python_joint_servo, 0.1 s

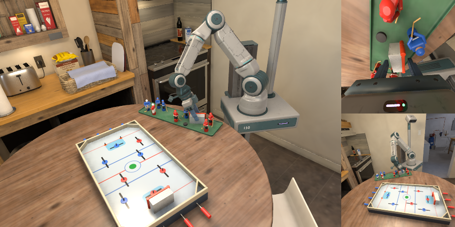R joints 132 35 56 122 -19 61 -138, 107 -322 1005, 11 40 -91, -96 27 0, 53. Torso joints 588. Base. Camera 1148 -494 1677, -85 3 -52, 8 99 -8
arm.servo_j([2.303, 0.610, 0.972, 2.137, -0.326, 1.065, -2.408])
arm.gripper.move(0.053)
torso.move(0.588)
base.move(0.000, 0.000, 0.000)

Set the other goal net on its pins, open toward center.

arm.servo_j([2.297, 0.610, 0.968, 2.135, -0.329, 1.069, -2.403])
arm.gripper.move(0.031)
